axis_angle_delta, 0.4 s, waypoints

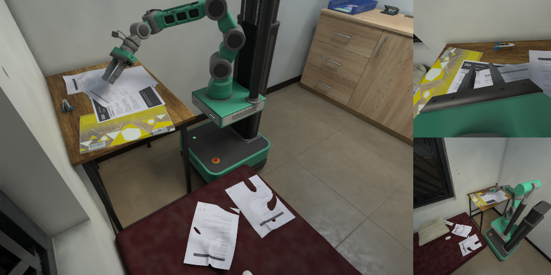R 603 -92 856, 78 26 -57, 31 -95 0, 38. Camera 754 916 1354, -41 -61 -68, -83 55 0

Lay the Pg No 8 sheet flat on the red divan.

position: -5.5 -14.7 -1.4; rotation: -0.01 0.00 -1.00 12.2
